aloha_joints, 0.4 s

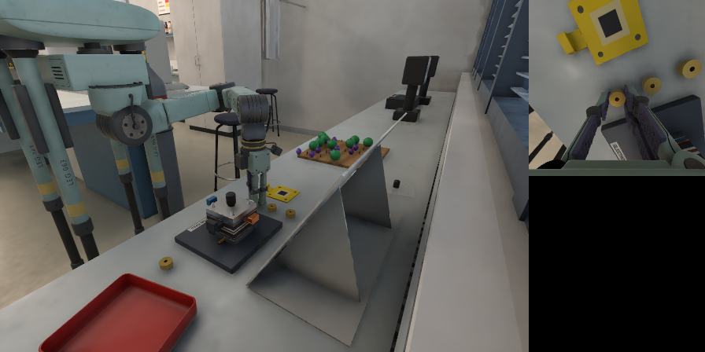R joints -88 95 84 129 82 91 -109, 566 141 25, 0 0 -100, 92 -40 0, 24. Torso joints 562. Base. Camera 953 -372 386, -52 75 -42, 82 57 -1
[-1.530, 1.662, 1.465, 2.259, 1.434, 1.595, -1.895, 0.20, 0.562, 0.000, 0.000, 0.000]

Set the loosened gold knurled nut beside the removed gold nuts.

[-1.529, 1.662, 1.465, 2.259, 1.434, 1.595, -1.896, 0.30, 0.562, 0.000, 0.000, 0.000]
